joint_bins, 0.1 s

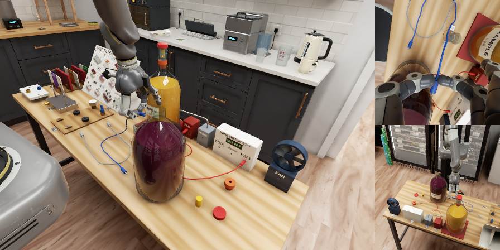R joints 1 26 18 123 -34 32 20, 520 105 218, 13 -3 -99, 98 16 12, 3, tips 0 -16 157, 30 95 176, 0 10 160, -30 95 176. Torso joints 868. Base. Camera 53 -359 610, 72 40 -56, 52 -85 6

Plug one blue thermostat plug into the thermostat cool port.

144 126 138 123 131 137 93 0 128 128 128 128 128 128 128 128 128 128 128 128 128 128 128 128
